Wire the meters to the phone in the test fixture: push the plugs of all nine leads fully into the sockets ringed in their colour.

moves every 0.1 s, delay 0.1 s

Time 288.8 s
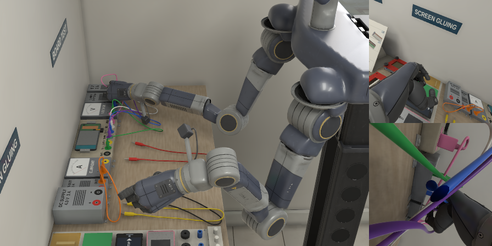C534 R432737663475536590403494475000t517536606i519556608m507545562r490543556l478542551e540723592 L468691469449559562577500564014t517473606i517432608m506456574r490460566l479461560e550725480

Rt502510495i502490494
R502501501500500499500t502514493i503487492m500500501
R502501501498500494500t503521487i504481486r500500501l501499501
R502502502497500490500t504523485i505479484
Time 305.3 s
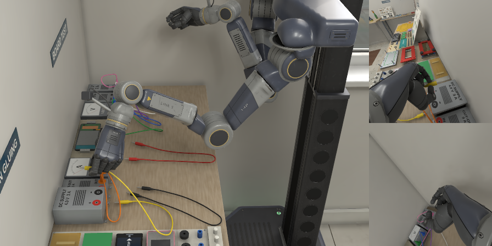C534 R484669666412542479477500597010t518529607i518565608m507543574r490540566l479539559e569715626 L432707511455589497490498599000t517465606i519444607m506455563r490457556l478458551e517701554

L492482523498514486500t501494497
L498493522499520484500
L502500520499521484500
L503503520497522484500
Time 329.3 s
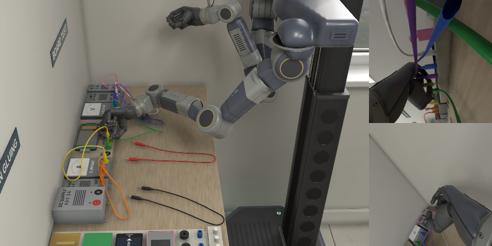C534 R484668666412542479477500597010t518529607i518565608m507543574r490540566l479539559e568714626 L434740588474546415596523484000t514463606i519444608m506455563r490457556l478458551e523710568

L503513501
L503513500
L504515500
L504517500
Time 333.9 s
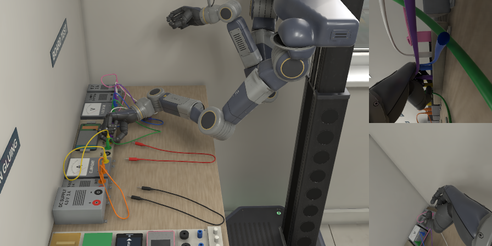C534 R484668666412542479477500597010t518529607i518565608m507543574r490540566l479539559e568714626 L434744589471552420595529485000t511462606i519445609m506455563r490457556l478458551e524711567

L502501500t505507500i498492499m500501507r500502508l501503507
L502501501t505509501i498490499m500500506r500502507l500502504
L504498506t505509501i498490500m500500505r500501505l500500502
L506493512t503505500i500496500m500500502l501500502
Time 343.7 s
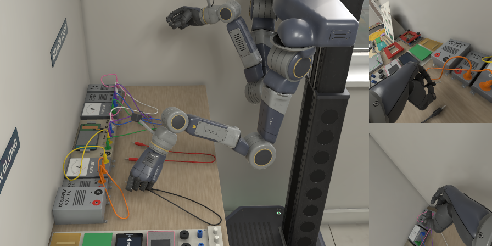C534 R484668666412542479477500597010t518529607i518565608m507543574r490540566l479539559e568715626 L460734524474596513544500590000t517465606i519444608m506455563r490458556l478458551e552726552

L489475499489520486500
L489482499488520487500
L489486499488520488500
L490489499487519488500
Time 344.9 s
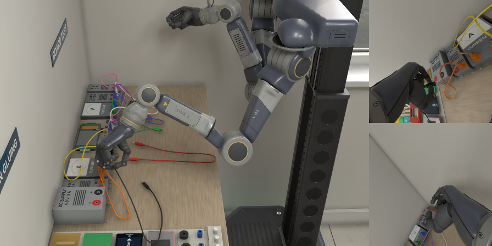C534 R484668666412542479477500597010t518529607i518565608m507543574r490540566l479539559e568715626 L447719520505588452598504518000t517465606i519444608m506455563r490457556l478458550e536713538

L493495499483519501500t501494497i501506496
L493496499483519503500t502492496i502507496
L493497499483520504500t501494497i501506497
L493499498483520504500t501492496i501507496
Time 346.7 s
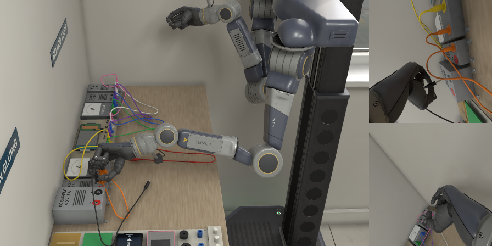C534 R484668666412542479477500597010t518529607i518565608m507543574r490540566l479539559e568715626 L435723515447541426583507445000t518464606i518444608m506455563r490457556l478458550e558721535

L500513502492500497500
L501508502495500498500
L501506501497500499500t500494497i501507496
L501504501
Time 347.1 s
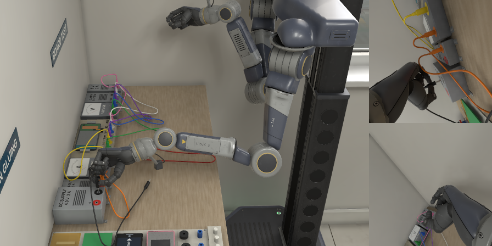C534 R484668666412542479477500597010t518529607i518565608m507543574r490540566l479539559e568715626 L435728516449536422583498445000t518464606i518444608m506455563r490457556l478458550e558722537

L502503502
L503501503
L501500501
L499500499t501492496i502508495
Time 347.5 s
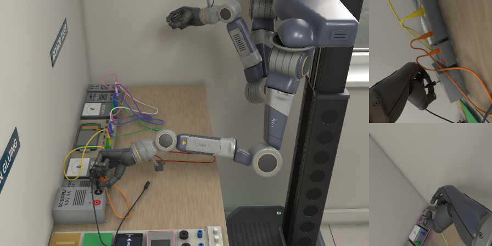C534 R484668666412542479477500597010t518529607i518565608m507543574r490540566l479539559e568715626 L435730516449535422583498445000t518464606i518444608m506455563r490457556l478458550e559722538

L500501500t501491496i502509495
L502501502t500494497i501507496
L502501502t500493497
L502501501t501492496i502509495
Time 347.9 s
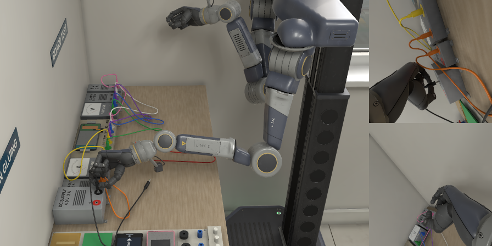C534 R484669666412542479477500597010t518529607i518565608m507543574r490540566l479539559e568715626 L435730516449535422583498445000t518464606i518443608m506455563r490457556l478458550e558722538

Lt501490495i502510494
Lt501489494i502512493
L501500500t502488493i503513492
Lt502486492i501515490
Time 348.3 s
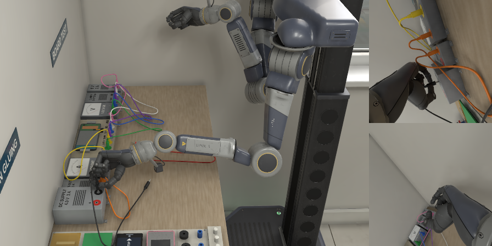C534 R484669666412542479477500597010t518529607i518565608m507543574r490540566l479539559e568715626 L435731516449535422583498445000t518463606i523443610m506455563r490457556l478458550e558723538

Li499516489
L502499502500500502500t503482489i504518487
L502499502500500504500t502486492i503515490
L502502502t503484491i504517489
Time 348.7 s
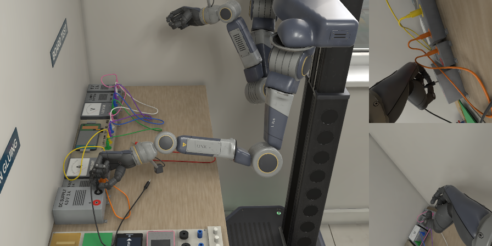C534 R484668666412542479477500597010t518529607i518565608m507543574r490540566l479539559e568715626 L435731516448534422583500445000t517463606i519444609m506455563r490457556l478458550e559723539

L502505501499500502500t503482489i504519487
L502507501t504479487i505521485
L501508501500500500500t505477484i506523482
L502509500
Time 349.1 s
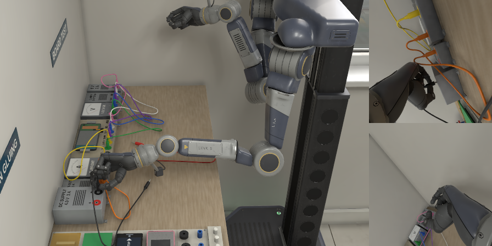C534 R484668666412542479477500597010t518529607i518565608m507543574r490540566l479539559e568714626 L435732516447533422583502445000t516463606i518443609m506455563r490457556l478458550e560724541

L502511500
L502513500
L503514500
L503514500
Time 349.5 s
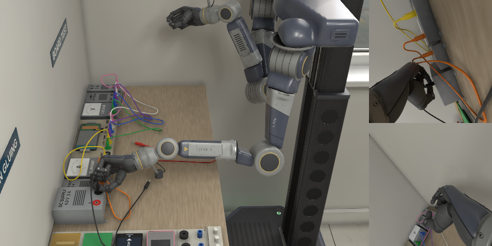C534 R484668666412542479477500597010t518529607i518565608m507543574r490540566l479539559e568715626 L435734516447532422583502444000t515462606i518443609m506455563r490457556l478458550e561724542

L503517500
L503517500
hold
L502511501
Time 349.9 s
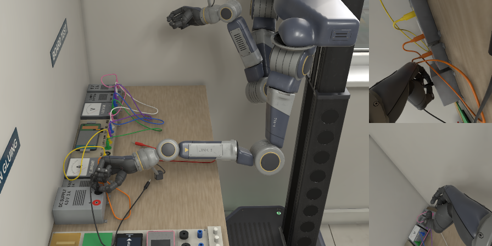C534 R485668667412542479477500597010t518529607i518565608m507543574r490540566l479539559e568715626 L435734516446532422583503444000t513462605i518443609m506455563r490457556l478458550e561725542

L501503501
L501501502
L501501502
hold
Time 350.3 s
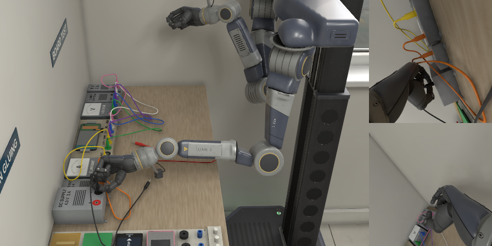C534 R484669666412542479477500597010t518529607i518565608m507543574r490540566l479539559e568715626 L435734516447533422583502445000t514463606i518443609m506455563r490457556l478458550e560724541

hold
L501501501t506477484i506524481
L501500501t506481488i505520485m500501501r500500501l500500501
Lt504493495i502508493m500501505r500503503l501503503
L502500502t503505500i500495498m500503508r500502506l501502505
L505496507t502509501i499491499m500501506r500501508l501502507
L509491513t502509502i499491500m500500504
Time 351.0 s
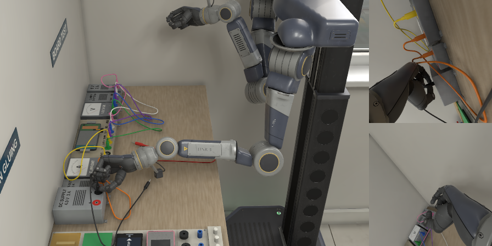C534 R484668666412542479477500597010t518529607i518565608m507543574r490540566l479539559e568714626 L435734516448533422583501445000t516464605i518442608m507457568r490460559l479461554e560724541

L509482513t500505501i499493500m500499504r500500504l500500503
L508478510t500501500
L505482507l500500501
L503489504i500501501
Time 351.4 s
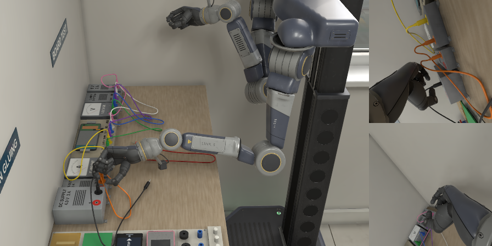C534 R484668666412542479477500597010t518529607i518565608m507543574r490540566l479539559e568714626 L439728520447533422583501445012t518472607i517433607m507456573r490460566l479461559e562725543

L501494502i500502501
Li500502500
hold
Li500501500
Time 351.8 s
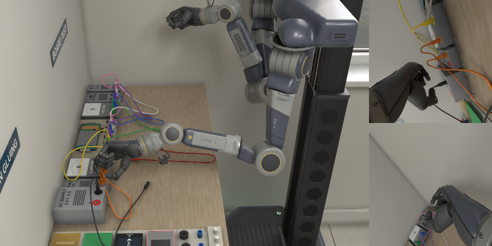C534 R484668666412542479477500597010t518529607i518565608m507543574r490540566l479539559e568714626 L439725521448533422583501445011t517471606i517434608m507456574r490460566l478461559e562725542

L502497501501500500500t500497500i500503500
L507489501504500497500t500495498i501505498m500500499r500500499l500500499
L512480501508499494500t500498500i500502500m500500501r500500501l501500500
L515477501514497491500t500495498i501506498m500500499r500500499l501500499
L516479502519497489500t500501501i500500501m500500501r500500501l500500501e484485476
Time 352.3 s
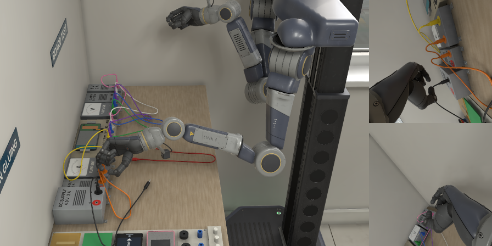C534 R484668666412542479477500597010t518529607i518565608m507543574r490540566l479539559e568714626 L442720521451543424584501446006t518468606i518438607m507456574r490460566l479461559e560723538

L514484503521497487500t501497499i501504499m500500499r500500499l500500499
L512489502522497487500t500502501i500497501m500500501r500500501l500500501
L510493502522497487500
L510495501522497487500i499497501
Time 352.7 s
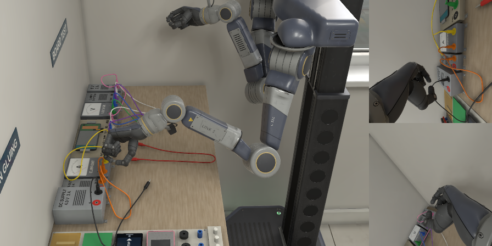C534 R484668666412542479477500597010t518529607i518565608m507543574r490540566l479539559e568715626 L448715522465573441587501450004t518467606i519439607m507456574r490460566l479461559e552716529

L510496501522497487500
L509497501522496488500
L509498501522496488500
L509498501522497489500
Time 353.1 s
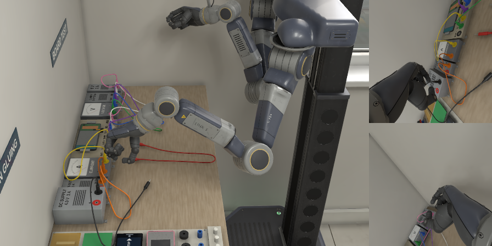C534 R484668666412542479477500597010t518529607i518565608m507543574r490540566l479539559e568715626 L452715523481591464589500454006t518468606i518437608m507456574r490460566l479461560e547711525

L509499500522497490500
L509500500522497490500
L509503500523497489500
L509505500523497489500
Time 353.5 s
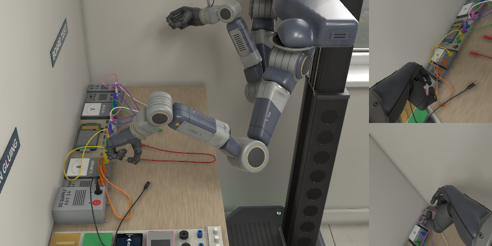C534 R484668666412542479477500597010t518529607i518565608m507543574r490540566l479539559e568715626 L457716525500600500591500459006t518468606i518437608m507456574r490460566l479461560e542706523

L510509500522497490500
L510514500522497491500
L510526501520497491500
L510536501518497492500e506507503
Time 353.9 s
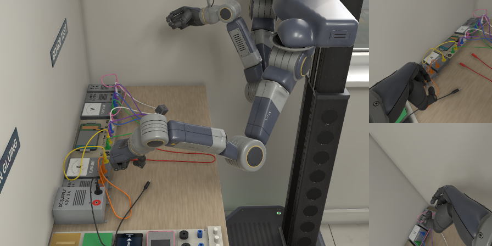C534 R484668666412542479477500597010t518529607i518565608m507543574r490540566l479539559e568715626 L461720525513594530593499462006t518468606i518437608m507456574r490460566l479461560e541706523

L508536501514498494500
L506529500509498496500
L504520501506499498500
L503512502
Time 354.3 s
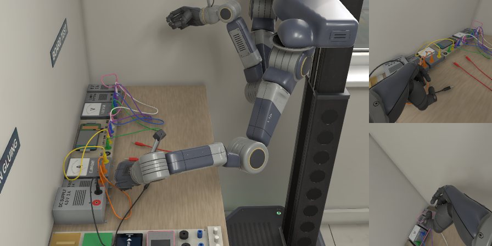C534 R484668666412542479477500597010t518529607i518565608m507543574r490540566l479539559e568714626 L465735526521583552594498465006t518468606i518437608m507456574r490460567l479461560e543709525

L502504501501500500500
L502500501
hold
L501499501
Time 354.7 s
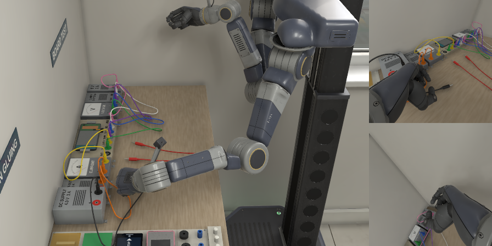C534 R484668666412542479477500597010t518529607i518565608m507543574r490540566l479539559e568714626 L465737526521582554594499465006t518468606i518437608m507456574r490460566l479461560e544709525

L501501502499500500500
L504506510497500501500
L508512520494500502500
L511518529490500503500
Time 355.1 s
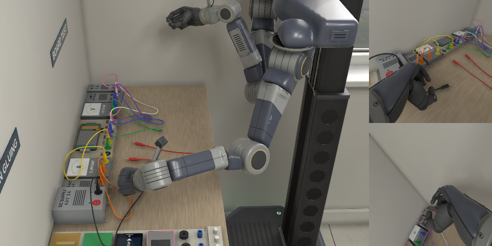C534 R484668666412542479477500597010t518529607i518565608m507543574r490540566l479539559e568714626 L466739529520584551594498465006t518468606i518437608m507456574r490460566l479461560e545711526

L512522533489500504500
L509522525492500503500
L505520512496500501500
L502515503
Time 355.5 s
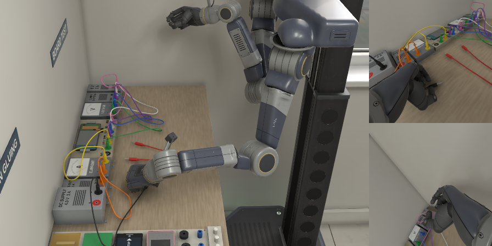C534 R484668666412542479477500597010t518529607i518565608m507543574r490540566l479539559e568714626 L470749540517590539594498466006t518468606i518437608m507456574r490460566l479461560e554720536

L501510501
L500504501
hold
hold
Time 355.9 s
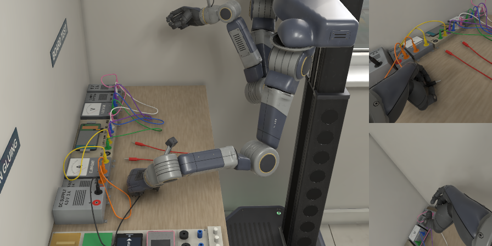C534 R484668666412542479477500597010t518529607i518565608m507543574r490540566l479539559e568714626 L470752540516591539594498466006t518468606i518438607m507456574r490460567l479461560e554721537

hold
Lt500496500i500503501
Lt500495500i500504501
hold
L502501501t500499500i501505500
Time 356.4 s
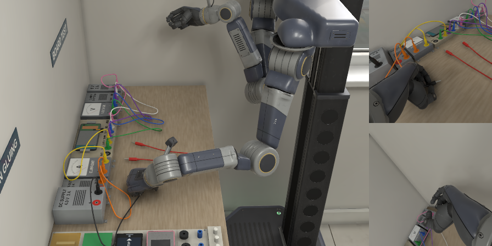C534 R484669666412542479477500597010t518529607i518565608m507543574r490540566l479539559e568715626 L469752540516591539594498466001t518464606i518441608m507456574r490460567l479461560e554721537

Lt500498498i501504498m500500499r500500499l500500499
Lt501493495i502508495m500500497r500500497l501500497
L502500501t502488493i502511493
L502496501m500500497r500500497l501499497
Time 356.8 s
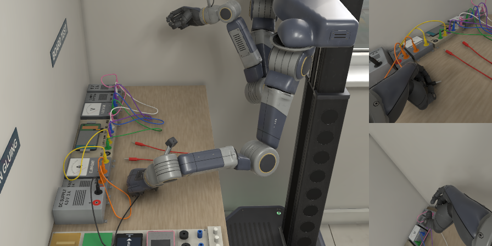C534 R484668666412542479477500597010t518529607i518565608m507543574r490540566l479539559e568715626 L470753540516591539594498466000t518464605i519443607m507456572r490460564l479461558e554721537

L501492501t501492497i501508497m500500497r500500497l501500497
L500489501t501496499i501504499m500500497r500500497l500500498
L501488501m500500497r500500497l500500498
L501490501t501496498i501505498m500500497r500500497l500500498
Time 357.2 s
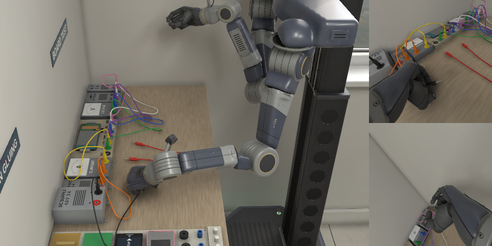C534 R484668666412542479477500597010t518529607i518565608m507543574r490540566l479539559e568714626 L470750540517591539594498466000t518464606i519443607m507456569r490460561l479461555e554721537

L501492500m500500497l500499498
Lt500495497m500500497r500499497l500499498
hold
Lt500494497i500506497m500499498l500499499
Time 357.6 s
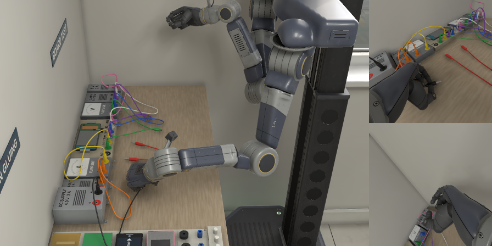C534 R484668666412542479477500597010t518529607i518565608m507543574r490540566l479539559e568714626 L470747540517590539594498466000t518464606i519443608m507456565r490459557l479460552e554721536

Lr499499499
L501497502499500501500
L500488503496500502500
L500477504491499503500t501494498r500498499l500499499
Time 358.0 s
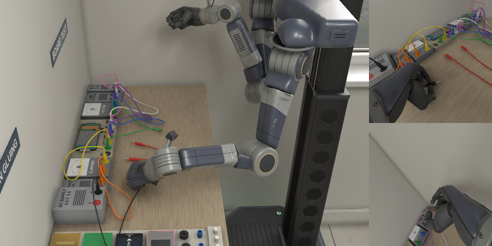C534 R484668666412542479477500597010t518529607i518565608m507543574r490540566l479539559e568714626 L470745540515592537594498466000t517464606i518443607m507455563r490458556l478459551e554721536

L500465505487498505500e501498496
L500457507484498507500t501493497i501506497
L498454510481498507500t502492496i502508496
L494457514479498507500t502490495i502509495
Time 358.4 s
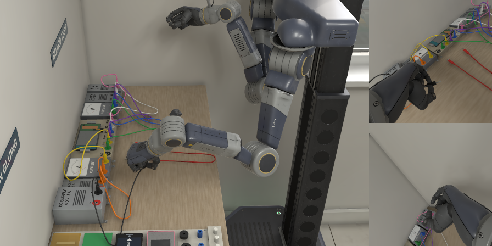C534 R484668666412542479477500597010t518529607i518565608m507543574r490540566l479539559e568715626 L469731541507598519595499469000t517464606i519443607m507455563r490457556l478458550e554720535

L487469521477498508500t502489494i502510494
L481480528477497508500t502488493i502511493
L477488533477497508500t501489494i501510494m500500499
L475492534476497508500t501493497i498507497
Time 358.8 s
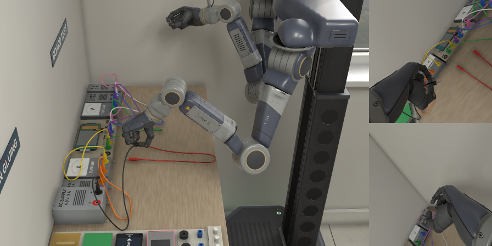C534 R484668666412542479477500597010t518529607i518565608m507543574r490540566l479539559e568715626 L460719551494598480596500473000t517463606i523444607m507455563r490457556l478458550e545716535

L474495535475497508500t502494497i497506497
L474495535475498508500t502492496i501507496
L474495535476498508500t501494497i501506497e467483513
L474497533476497508500
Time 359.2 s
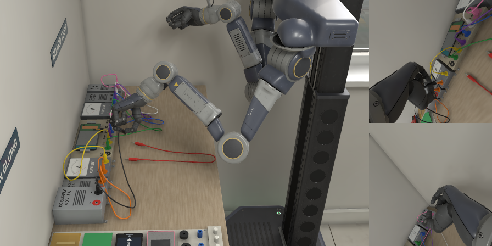C534 R484668666412542479477500597010t518529607i518565608m507543574r490540566l479539559e568714626 L448716565485583446597502476000t518464606i518443608m507455562r490457556l478458550e531710540

L475502530476497508500t501492496i501508496
L477510525476498507500t501494497i501506497
L482522514479498506500t501492496i501508495
L487532502483498505500t501491495i502509494
